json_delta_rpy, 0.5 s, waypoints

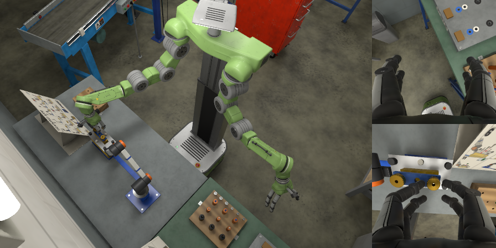R 633 -318 189, 0 0 -100, 10 -99 0, 33, tips 18 -25 147, 18 25 147, -18 24 146, -18 -24 146. L 269 719 261, 17 47 -87, 91 -42 -5, 126, tips 18 74 147, 18 -74 147, -18 -74 147, -18 74 147. Base. Camera 845 541 1505, -39 -32 -86, -68 73 4

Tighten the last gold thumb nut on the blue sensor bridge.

{"right": {"position": {"x": -0.2, "y": 0.3, "z": -0.3}, "rotation": {"roll": -0.1, "pitch": 0.2, "yaw": 3.8}, "grip": 0.16, "thumb": {"thumb_x": 0.0, "thumb_y": 8.0, "thumb_z": 0.0}, "index": {"index_x": 0.0, "index_y": -9.0, "index_z": 0.0}, "middle": {"middle_x": 0.0, "middle_y": -7.0, "middle_z": 0.0}, "ring": {"ring_x": 0.0, "ring_y": 7.0, "ring_z": 0.0}}, "left": {"position": {"x": -0.2, "y": 0.7, "z": -0.4}, "rotation": {"roll": 0.1, "pitch": 0.2, "yaw": -0.4}, "index": {"index_x": 0.0, "index_y": -0.1, "index_z": 0.0}}, "base": {"forward": 0.0, "left": -0.2, "turn_left": 0.0}}
